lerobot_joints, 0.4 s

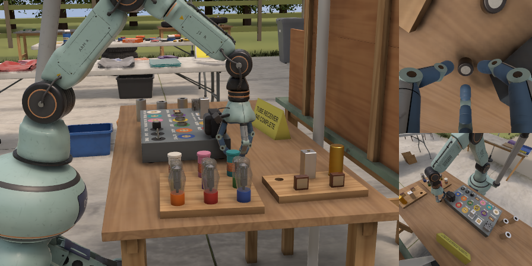R joints 11 23 95 3 51 -110, 485 -97 40, -1 1 -100, -12 99 1, 40, tips 0 -28 147, 24 14 147, -24 14 147. Torso joints 148. Base. Camera 188 -1429 459, 13 96 -26, 99 -14 -2
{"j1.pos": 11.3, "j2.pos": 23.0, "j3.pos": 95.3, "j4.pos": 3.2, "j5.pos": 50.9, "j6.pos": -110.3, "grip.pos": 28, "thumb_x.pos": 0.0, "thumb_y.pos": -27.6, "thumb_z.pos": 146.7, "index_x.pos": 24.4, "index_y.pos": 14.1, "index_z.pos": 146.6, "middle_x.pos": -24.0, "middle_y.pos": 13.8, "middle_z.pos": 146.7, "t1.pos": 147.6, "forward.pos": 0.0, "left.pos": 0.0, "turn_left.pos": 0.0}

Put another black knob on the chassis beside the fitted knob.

{"j1.pos": 11.3, "j2.pos": 24.8, "j3.pos": 96.2, "j4.pos": 3.4, "j5.pos": 48.2, "j6.pos": -110.5, "grip.pos": 16, "thumb_x.pos": 0.0, "thumb_y.pos": -20.9, "thumb_z.pos": 145.1, "index_x.pos": 17.2, "index_y.pos": 9.9, "index_z.pos": 144.6, "middle_x.pos": -16.2, "middle_y.pos": 9.7, "middle_z.pos": 144.6, "t1.pos": 147.6, "forward.pos": -0.1, "left.pos": 0.1, "turn_left.pos": 0.0}
